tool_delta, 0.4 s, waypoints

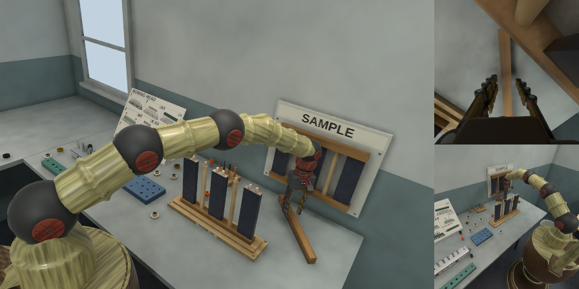R 370 759 887, 0 100 0, 99 0 12, 46. Base. Camera 812, 4 48 88, 100 -9 0

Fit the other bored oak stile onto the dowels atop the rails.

R500501522500501500500
